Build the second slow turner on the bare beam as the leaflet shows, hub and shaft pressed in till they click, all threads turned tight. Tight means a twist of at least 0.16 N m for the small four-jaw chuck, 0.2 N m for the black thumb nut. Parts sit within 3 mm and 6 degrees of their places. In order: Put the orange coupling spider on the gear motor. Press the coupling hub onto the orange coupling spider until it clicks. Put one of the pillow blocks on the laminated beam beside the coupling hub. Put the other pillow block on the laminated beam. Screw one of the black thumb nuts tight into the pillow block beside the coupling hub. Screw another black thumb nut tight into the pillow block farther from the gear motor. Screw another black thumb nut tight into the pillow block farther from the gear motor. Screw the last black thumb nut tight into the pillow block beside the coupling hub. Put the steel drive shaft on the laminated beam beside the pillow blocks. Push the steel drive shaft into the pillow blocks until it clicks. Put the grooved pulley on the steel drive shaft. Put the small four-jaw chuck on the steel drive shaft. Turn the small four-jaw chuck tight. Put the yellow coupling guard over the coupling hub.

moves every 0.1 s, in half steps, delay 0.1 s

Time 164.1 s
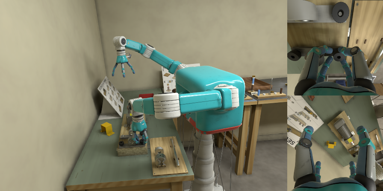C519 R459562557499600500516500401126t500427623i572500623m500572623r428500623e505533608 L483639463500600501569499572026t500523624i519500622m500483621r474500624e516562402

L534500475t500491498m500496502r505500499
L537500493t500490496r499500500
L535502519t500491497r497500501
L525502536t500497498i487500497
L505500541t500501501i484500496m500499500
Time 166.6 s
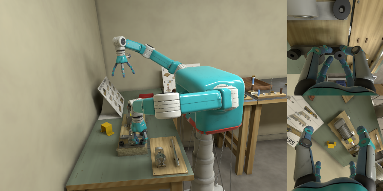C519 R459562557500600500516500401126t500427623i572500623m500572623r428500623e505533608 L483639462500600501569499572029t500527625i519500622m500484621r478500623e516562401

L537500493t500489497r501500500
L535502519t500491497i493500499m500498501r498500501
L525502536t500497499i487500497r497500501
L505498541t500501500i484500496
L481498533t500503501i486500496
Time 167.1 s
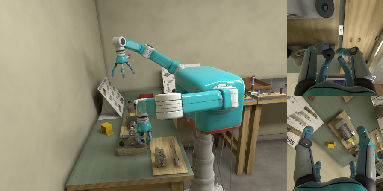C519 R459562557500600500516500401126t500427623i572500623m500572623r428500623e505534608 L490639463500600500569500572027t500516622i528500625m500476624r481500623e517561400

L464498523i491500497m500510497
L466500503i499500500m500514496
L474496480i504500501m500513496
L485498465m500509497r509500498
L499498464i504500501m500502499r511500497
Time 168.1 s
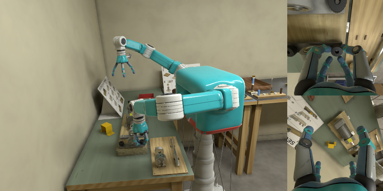C519 R460562557499600500516500401126t500427623i572500623m500572623r428500623e505533608 L485639460500600501570499572033t500528625i521500623m500481622r482500622e517562399

L505500490t500484495
L523500490t500483494i499500500e507492491
L532500499t500483493i497500499e504488496
L533500519i491500498
L521502534i486500496
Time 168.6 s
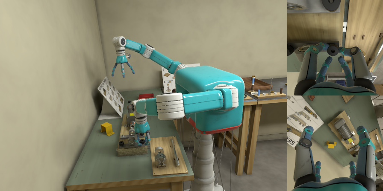C519 R459562557500600500516500401126t500427623i572500623m500572623r428500623e505533608 L488639460500600501569500572022t500516622i531500625m500480622r480500622e518561398

L503500540t500501500i483500495
L481498533t500508503i486500495
L464498523t500509505i490500497m500511498
L466498503i501500501m500514497
L474496480t500503501i505500502m500513496
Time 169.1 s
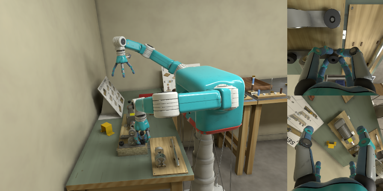C519 R459562557500600500516500401126t500427623i572500623m500572623r428500623e505533608 L486639467501600500569500572030t500516621i515500620m500472624r476500623e514562404

L485498465m500509497r509500498
L499500462t500501500m500502499r511500497
L519500467i502500501m500497501r510500497
L534500475t500492498r505500499
L537500495t500490497m500496501r499500500
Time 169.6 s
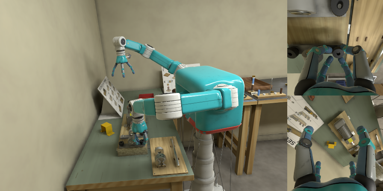C519 R459562557500600500516500401126t500427623i572500623m500572623r428500623e505533608 L485639461500600501569499572030t500527625i520500623m500484621r481500622e517562399

L535502519t500491497i493500498
L525502536t500497499i487500497
L505498541t500501500i484500495
L481496533i487500496m500504499
L464498523t500502501i491500497m500510498
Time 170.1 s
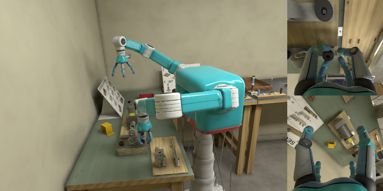C519 R460562557499600500516500401126t500427623i572500623m500572623r428500623e505533608 L490639464500600499569500573033t500517622i522500623m500471624r480500622e516562401

L466500503i499500500m500515497
L474496480i504500501m500513496
L483498462i505500502m500510497r508500499
L497498462m500503499r511500498e514492475
L519500467m500497501r510500498
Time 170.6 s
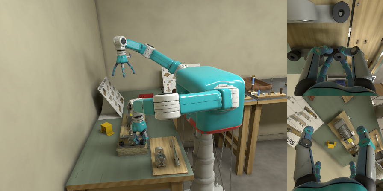C519 R459562557499600500516500401126t500427623i572500623m500572623r428500623e505533608 L483639463500600501569499572025t500523624i518500622m500484621r474500624e515563402

L536500473t500492497m500495501r506500498
L539500491t500489496m500496501r500500499
L535500519t500491497i494500498r497500501
L525502538t500497499i487500496r497500501
L504498543t500501500i484500495
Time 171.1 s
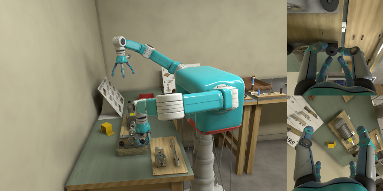C519 R459562557500600500516500401126t500427623i572500623m500572623r428500623e505534608 L489639461500600501569500572024t500517622i532500626m500480622r481500622e518561398

L481496533t500503501i487500496
L462498525i490500497m500509498
L463498505i498500500m500514497
L474496480i503500501m500512496
L483498460i505500502m500509497r508500498
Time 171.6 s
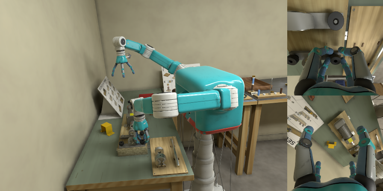C519 R459562557500600500516500401126t500427623i572500623m500572623r428500623e505534608 L485639467501600500569499572029t500519622i515500621m500477624r472500625e514563404

L497500462m500503499r511500497
L519500467t500496499m500498501r509500497
L534500475t500491497m500496501r504500498
L537498493t500489497r499500500
L536500521t500490497i494500498
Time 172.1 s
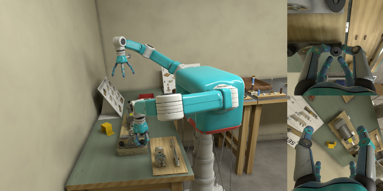C519 R459562557500600500516500401126t500427623i572500623m500572623r428500623e505534608 L485639460500600501569500572031t500527625i523500624m500483622r481500622e518562398

L527500538i487500496r498500501e486496527
L507498541t500501500i484500495
L481498533t500503501i487500496
L462498525t500503501i491500497m500510498
L471498506502494500500i498500499m500514496
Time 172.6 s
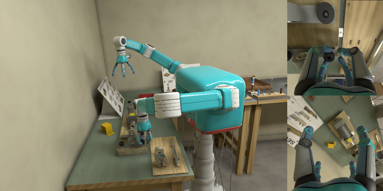C519 R460562556499600500516500401126t500427623i572500623m500572623r428500623e505533608 L488639465500600500569500573035t500518622i519500622m500469625r480500623e515562403

L498496480500478502500i503500501m500513496
L509498471500468502500i505500502m500510497r507500498
L507498485500466500500m500509497r506500498
L504496498500474500500r502500500
hold
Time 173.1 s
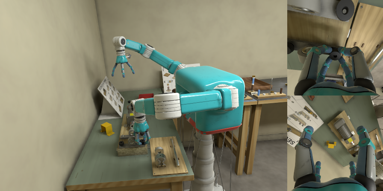C519 R459562557500600500516500401126t500427623i572500623m500572623r428500623e505533608 L486640463500600500553500585024t500520623i520500622m500482622r479500623e516562401

hold
Lm500504499
Lm500503499
Lt500501500i496500501m500499501r505500500
Lm500498501
Li498500500r505500500
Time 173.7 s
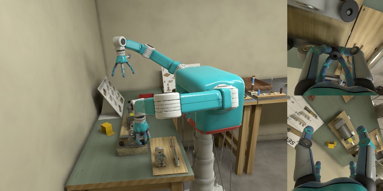C519 R459562557500600500516500401126t500427623i572500623m500572623r428500623e505533608 L486639463500600500549500587025t500520623i521500623m500482622r480500623e516562401

Lt500495498i492500496m500507497r508500496
Lt500484492i478500487m500522488r522500487
Lt500477487i467500477m500532478r532500476
Lt500477486i465500474m500533476r534500474
hold
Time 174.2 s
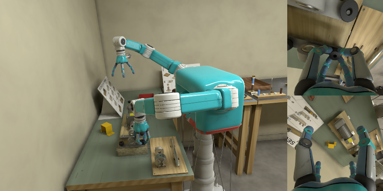C519 R459562557500600500516500401126t500427623i572500623m500572623r428500623e505533608 L486640463500600500549500587021t500517622i518500622m500483622r484500622e516562401

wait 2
L502496500500506500500t500478486i466500475
L502496500500516500500
L502496500500524500500
L502496500500528500500
L502496500500530500500
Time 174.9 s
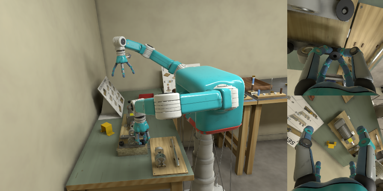C519 R459562557500600500516500401126t500427623i572500623m500572623r428500623e505533608 L486640463500600500557500582020t500517622i518500622m500483622r484500622e516562401

L502496500500530500500
L502496502500524500500
L502496502500516500500
L502496500500512500500
L504496500500510500500
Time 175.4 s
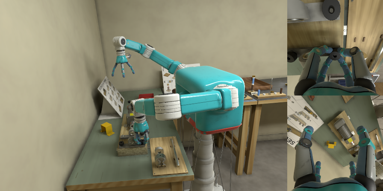C519 R459562557500600500516500401126t500427623i572500623m500572623r428500623e505533608 L486640463500600500574500568020t500517622i518500622m500483622r484500622e516563401

L504496502500508500500
L502496502500510500500
L502496500500510500500
L504496500500510502500
L504496502500510502500
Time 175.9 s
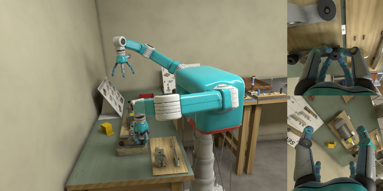C519 R459562557500600500516500401126t500427623i572500623m500572623r428500623e505533608 L486640463501600500578499562020t500517622i518500622m500483622r484500622e516563401

L502496502500510500500
L502496502500510500500
L502496500500510500500
L502496500500510500500
L502496502500510500500
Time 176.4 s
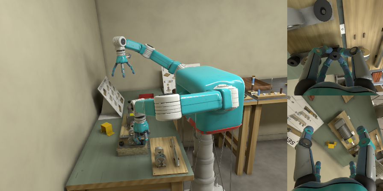C519 R459562557500600500516500401126t500427623i572500623m500572623r428500623e505533608 L486640463500600500583500556020t500517622i518500622m500483622r484500622e516563400

L504496502500508500500e500494502
L502496500500498500500
hold
hold
hold
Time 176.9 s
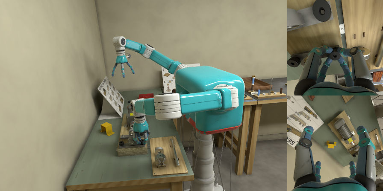C519 R459562557500600500516500401126t500427623i572500623m500572623r428500623e505533608 L486640463500600500583500556020t500517622i518500622m500483622r484500622e516562401

hold
R500512520500496500500t500507500i493500500m500493500r507500500 Lt500487493i479500488m500520489r520500488
R500528542500492500500t500512500i488500500m500488500r512500500 Lt500499499i498500499m500502499r502500499
R499540558500490500500t500511500i489500500m500489500r511500500 Lt500501500i501500500m500499500r499500500
R498544566500488500500t500509499i490500499m500490499r510500499 L502494500t500502500i502500500m500498500r498500500
R498554576500486500500t500506500i490500500m500490500r510500500 L502476496t500503500i503500500m500497500r497500500
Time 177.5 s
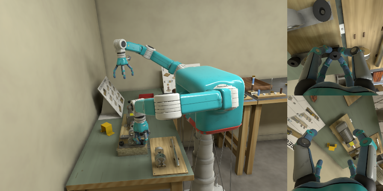C519 R459568564500600500521500402110t500438624i561500624m500561624r439500624e507537614 L486639463500600500583500555024t500519622i520500623m500481622r482500623e516562401

R495562588500484500500t500505500i489500500m500489500r511500500 L505456490t500507500i506500500m500494500r492500500
R496566596500482500500t500505500i488500500m500488500r512500500 L511444467t500508501i507500500m500493501r492500500
R496568596500482500500t500506500i489500500m500489500r511500500 L517442437t500505501i505500500
R496568594502482500500t500508500i489500500m500489500r511500500 L522442412
R496566594502484500500t500509500i488500500m500488500r512500500 L525444398m500498500r498500500
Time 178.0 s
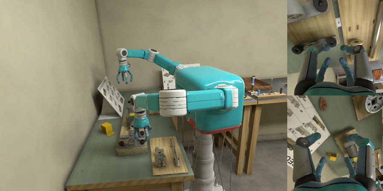C519 R457585588500600499536499407085t500448623i545500623m500545623r455500623e515546629 L488629456500600500584500555039t500527623i527500623m500474623r474500623e522556394

R496566596500484500500t500509500i488500500m500488500r512500500 L525444392
R496568596500482502500t500509500i489500500m500489500r511500500 L527444394
R496568596500482502500t500512500i494500500m500494500r506500500 L527446394
R496568596500482500500t500512500i496500500m500496500r504500500 L525448396
R494568596502482500500t500504499i492500498m500492498r508500498e515516513 L524454408
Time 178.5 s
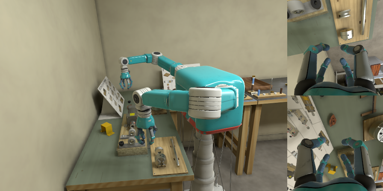C519 R455604613500600499550500414055t500463623i530500624m500530624r470500624e524553638 L494614427500600501584500555041t500527623i528500623m500473623r472500623e543550374

R494568596502482500500t500516494i473500488m500473488r527500488e507516509 L519460423
R494568596500482500500t500505499i494500498m500494498r506500498e503522506 L513468443
R496570596500482500500t500516494i484500492m500484492r516500492e494526503 L509478461
R494566592500482500500t500496503i514500506m500514506r486500506 L506488480
R495564588502484502500t500494503i514500505m500514505r486500505
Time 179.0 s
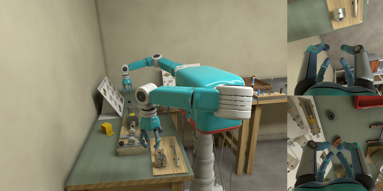C519 R453623639500600500564499423022t500478620i514500618m500514618r486500618e524559640 L498605408500600500584500555041t500527623i528500623m500473623r472500623e558548367

R496562574502486502500
R499556556500490500500
R499546532500494500500
R501534514
R502516504
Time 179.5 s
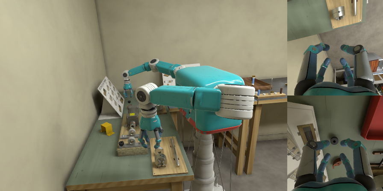C519 R451640657500600500572500431041t500473623i527500623m500527623r473500623e519568638 L498605408500600500583500555041t500527623i528500623m500473623r472500623e559548367

hold
hold
hold
R500498500
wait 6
R504496500
R504494500
